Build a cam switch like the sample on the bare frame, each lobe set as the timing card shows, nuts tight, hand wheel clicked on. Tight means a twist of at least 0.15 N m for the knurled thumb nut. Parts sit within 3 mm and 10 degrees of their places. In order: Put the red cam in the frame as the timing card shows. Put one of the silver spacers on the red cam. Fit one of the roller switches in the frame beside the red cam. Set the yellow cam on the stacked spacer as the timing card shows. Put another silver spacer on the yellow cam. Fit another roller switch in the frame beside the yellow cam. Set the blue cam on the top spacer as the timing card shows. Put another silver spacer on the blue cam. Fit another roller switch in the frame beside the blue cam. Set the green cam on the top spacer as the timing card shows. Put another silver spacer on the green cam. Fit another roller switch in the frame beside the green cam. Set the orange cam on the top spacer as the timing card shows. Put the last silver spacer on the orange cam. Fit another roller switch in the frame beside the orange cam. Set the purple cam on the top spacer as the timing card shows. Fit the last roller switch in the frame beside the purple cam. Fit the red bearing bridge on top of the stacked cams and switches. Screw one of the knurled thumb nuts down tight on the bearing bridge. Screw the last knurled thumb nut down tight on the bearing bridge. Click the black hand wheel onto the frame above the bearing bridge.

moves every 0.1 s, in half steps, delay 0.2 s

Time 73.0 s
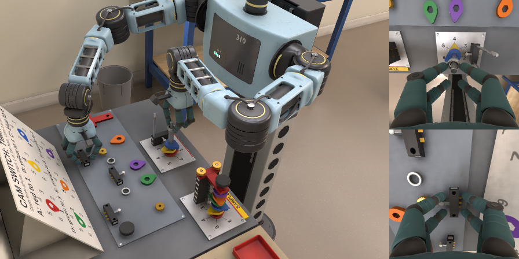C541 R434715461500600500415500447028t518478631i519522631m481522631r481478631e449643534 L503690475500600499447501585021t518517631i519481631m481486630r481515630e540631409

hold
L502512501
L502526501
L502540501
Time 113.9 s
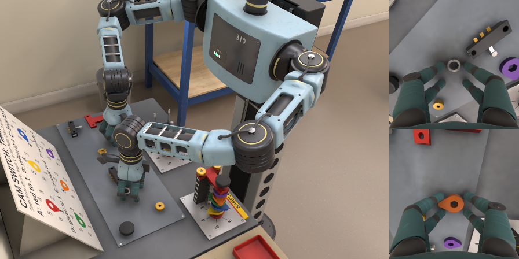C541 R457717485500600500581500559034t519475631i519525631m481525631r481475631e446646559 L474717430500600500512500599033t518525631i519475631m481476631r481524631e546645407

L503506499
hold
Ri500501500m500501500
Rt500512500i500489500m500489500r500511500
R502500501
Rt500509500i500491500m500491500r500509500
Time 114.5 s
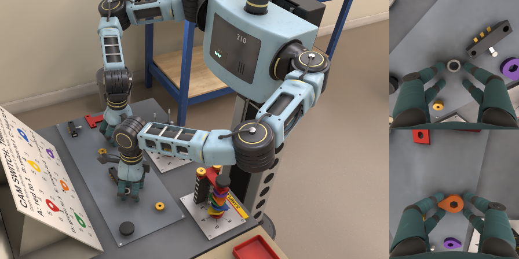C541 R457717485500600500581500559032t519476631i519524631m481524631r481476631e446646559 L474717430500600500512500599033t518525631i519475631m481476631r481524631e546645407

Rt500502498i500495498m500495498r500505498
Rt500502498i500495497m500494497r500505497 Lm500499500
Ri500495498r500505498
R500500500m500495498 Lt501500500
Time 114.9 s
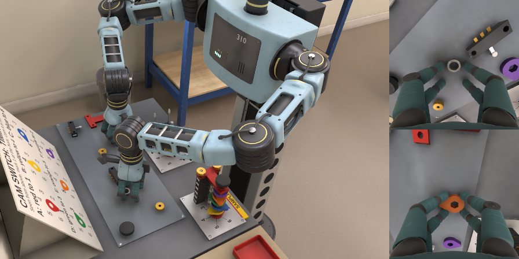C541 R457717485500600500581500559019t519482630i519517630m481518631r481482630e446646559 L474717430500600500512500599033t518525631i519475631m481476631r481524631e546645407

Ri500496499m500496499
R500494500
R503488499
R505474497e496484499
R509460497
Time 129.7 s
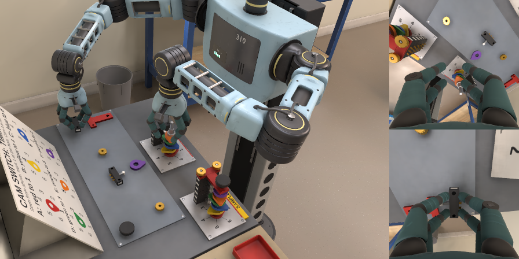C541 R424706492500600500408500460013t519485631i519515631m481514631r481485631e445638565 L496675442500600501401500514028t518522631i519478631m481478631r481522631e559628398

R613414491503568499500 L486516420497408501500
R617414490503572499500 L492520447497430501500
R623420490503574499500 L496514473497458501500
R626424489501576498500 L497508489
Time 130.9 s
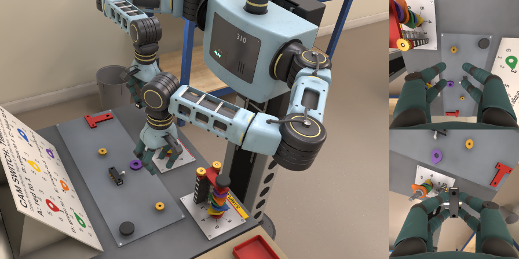C541 R482677487499600500427499569013t519485631i519515631m481514631r481485631e444628551 L492678422500600500417500445028t518522631i519478631m481478632r481522631e564629396

R536506499
hold
hold
R501500503500502500500
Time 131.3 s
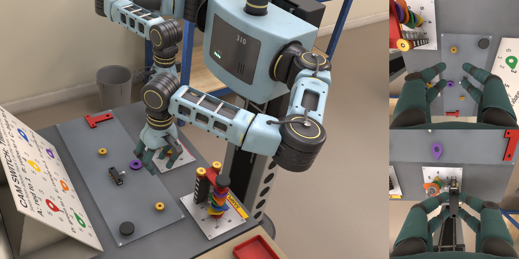C541 R492678486500600501447499585013t519485631i519515631m481514631r481485631e445628545 L492678422500600500417500445028t518522631i519478631m481478632r481522631e564629396

hold
hold
R502498501
hold
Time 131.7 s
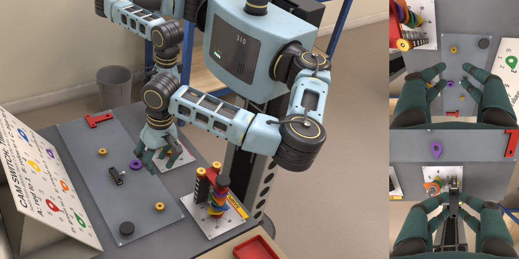C541 R492678486500600501447499585013t519485631i519515631m481514631r481485631e445628545 L492678422500600500417500445028t518522631i519478631m481478632r481522631e564629396

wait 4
R501500503
hold
R501500504
hold
hold
hold
R498508499
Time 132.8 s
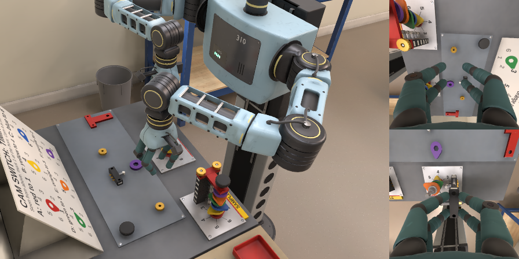C541 R492678486500600501447499585013t519485631i519515631m481514631r481485631e445628546 L492678422500600500417500445028t518522631i519478631m481478632r481522631e564629396

R494516500
R494520500
R496516501
R497514501
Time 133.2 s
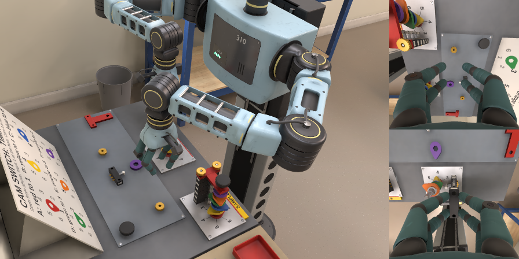C541 R491680486500600501447499585013t519485631i519515631m481514631r481485631e445629546 L492678422499600500417500445028t518522631i519478631m481478632r481522631e564630396

R500512500
R502512501
R502514501
R501514503
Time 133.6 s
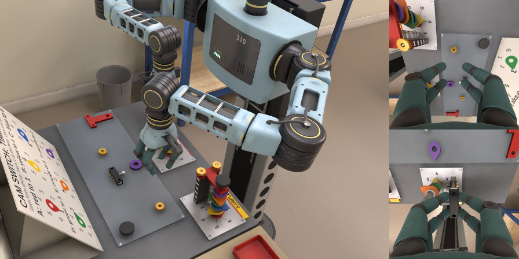C541 R491682486500600501447499585013t519485631i519515631m481514631r481485631e445630546 L492678422499600500417500445028t518522631i519478631m481478632r481522631e564629396

R501514503
R501512503
R501512503
R501510503
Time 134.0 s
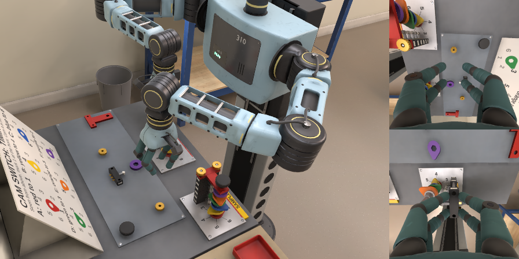C541 R491685486500600501447499585013t519485631i519515631m481514631r481485631e445631546 L492678422499600500417500445028t518522631i519478631m481478632r481522631e564629396

R501508503
hold
hold
hold
hold
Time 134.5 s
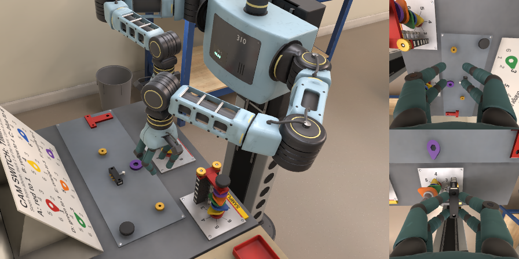C541 R491686486500600501447499585013t519485631i519515630m481515631r481485631e445632546 L492678422499600500417500445028t518522631i519478631m481478632r481522631e564629396

R499502502
hold
R500502500
R502502501
hold
R503502503
hold
R501502504
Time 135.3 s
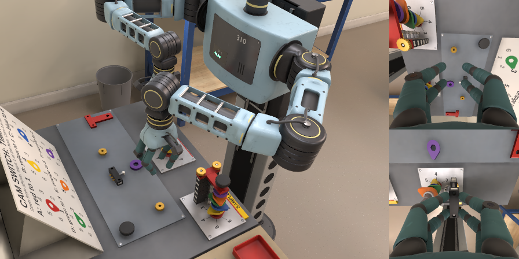C541 R491686486500600501447499585013t519485631i519515630m481515631r481485631e445632546 L492678422500600500417500445028t518522631i519478631m481478632r481522631e564630396

hold
hold
R501504503
hold
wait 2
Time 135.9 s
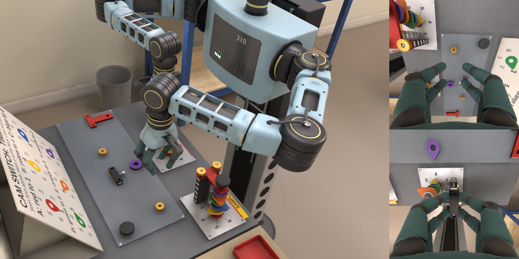C541 R491686486500600500447499585013t519485631i519515630m481515631r481485631e445632546 L492678422499600500417500445028t518522631i519478631m481478632r481522631e564629396

R497502501
R496502501
R498502499
R501502498
R503502499
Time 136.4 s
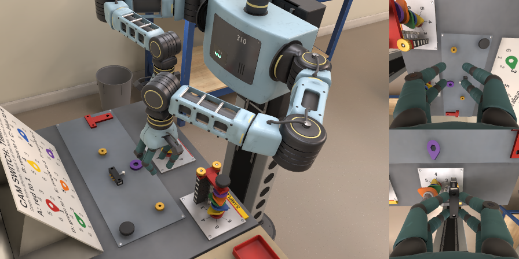C541 R491686486500600501447499585013t519485631i519515630m481515631r481485631e445632546 L492678422499600500417500445028t518522631i519478631m481478632r481522631e564630396

R504502501
R503502505
R502500507
R500500506 L503498503
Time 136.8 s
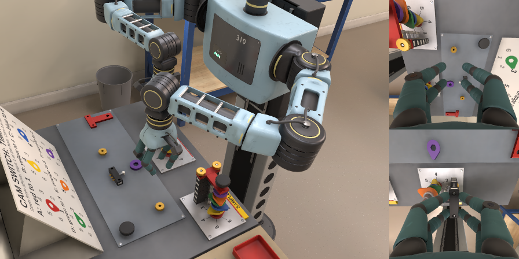C541 R491686486500600501447499585013t519485631i519515630m481515631r481485631e445632546 L492678422500600500417500445028t518522631i519478631m481478632r481522631e564630396

R498500506
R497500503
R496500501
R498500499
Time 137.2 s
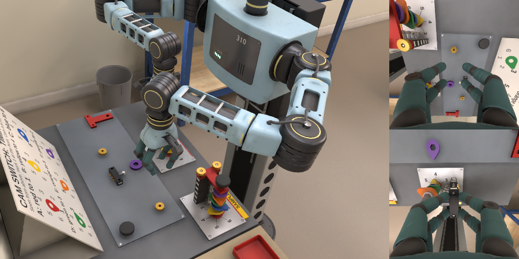C541 R491686486500600501447499585013t519485631i519515630m481514631r481485631e445632547 L492678422499600500417500445028t518522631i519478631m481478632r481522631e564629396

R501500498
R503500499
R504500501
hold
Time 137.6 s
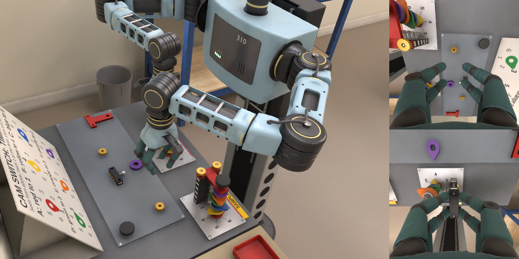C541 R491686486500600501447499585013t519485631i519515630m481515631r481485631e445632546 L492678422499600500417500445028t518522631i519478631m481478632r481522631e564629396

R501500504
R501498504
hold
Ri500492498r500510497
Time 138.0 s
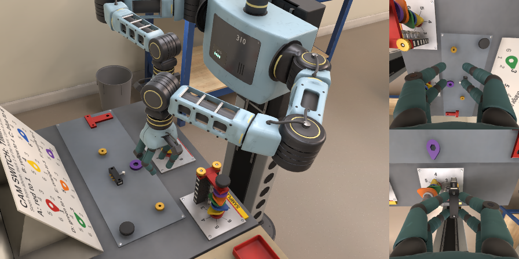C541 R491687486500600501447499585013t519485631i519515630m481515631r481485631e445632546 L492678422500600500417500445028t518522631i519478631m481478632r481522631e564630396

hold
R499498502
hold
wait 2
R501512503
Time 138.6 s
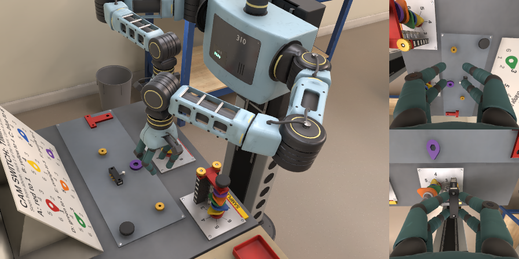C541 R491686486500600501447499585014t519485631i519515631m481515631r481485631e445632546 L492678422499600500417500445028t518522631i519478631m481478632r481522631e564629396

R501528503
R501540503
R501546503
R501542503
R501532503
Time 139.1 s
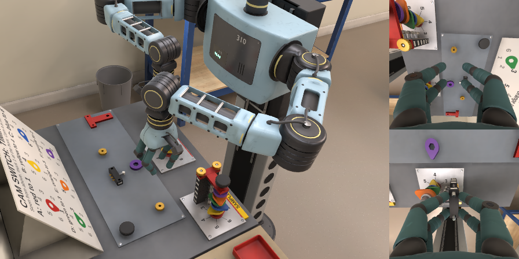C541 R491691486500600501447499585013t519485631i519515631m481515631r481485631e445635546 L492678422499600500417500445028t518522631i519478631m481478632r481522631e564629396

R501520503
hold
hold
hold
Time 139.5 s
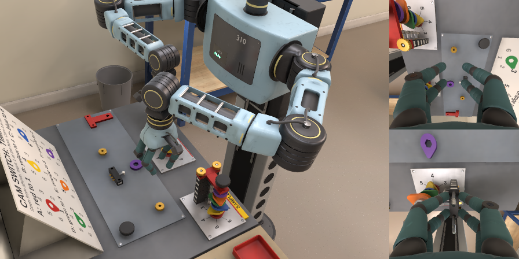C541 R491696486500600501447499585013t519485631i519515631m481515631r481485631e445637546 L492678422499600500417500445028t518522631i519478631m481478632r481522631e564629396

hold
R501498503t500503499i500496498m500495498r500505498
R501494503t500499500i500499500m500499500r500501500
R499480502t500498500i500502500m500502500r500498500
R498464499t500496500i500504500m500504500r500496500
R496442492t500491500i500511500m500510500r500491500
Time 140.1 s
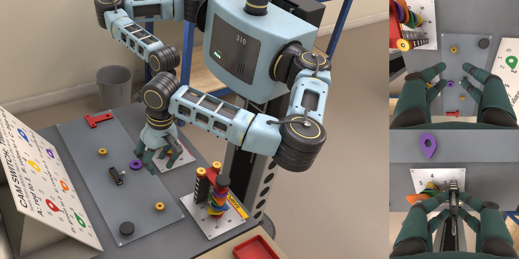C541 R491695486500600501447499585016t519483631i519516631m481516631r481484631e445636546 L492678422500600500417500445028t518522631i519478631m481478632r481522631e564630396

R491428482t500491500i500509500r500491500
R476432463500508500500t500494500r500494500
R464448442500520500500
R455472426500552500500e505482460
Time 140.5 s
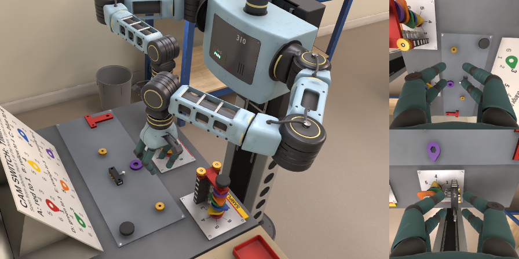C541 R489685483500600501448500586034t519474631i519525631m481524631r481475631e445632545 L492678422499600500417500445028t518522631i519478631m481478632r481522631e564629396

R452494421498584499500e510490457
R455528426497610501500
R460558436497624501500
R465582446499632502500
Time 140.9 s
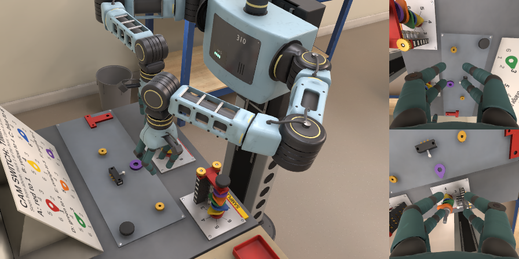C541 R480684469501600501494499600035t519474631i519525631m481525631r481475631e446630538 L492678422500600500417500445028t518522631i519478631m481478632r481522631e564629396

R471594453499634502500
R473596460499634502500
R478592465497628501500
R485578476497608501500
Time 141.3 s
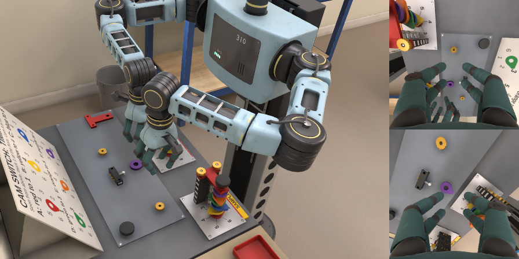C541 R475699460501600501564498576035t519474631i519525631m481526631r481475631e449637532 L492678422499600500417500445028t518522631i519478631m481478632r481522631e564629396

R492558487497582501500
R497536495497548501500
hold
R501506503499508502500
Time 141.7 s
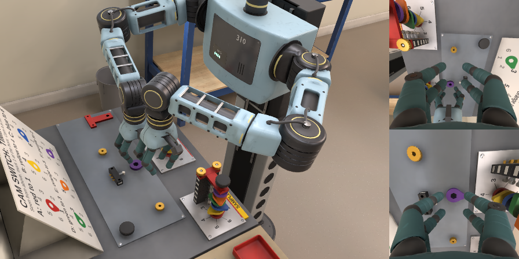C541 R474708458501600500590499543035t519474631i519525631m481526631r481475631e450643530 L492678422499600500417500445028t518522631i519478631m481478632r481522631e564629396

hold
hold
hold
hold
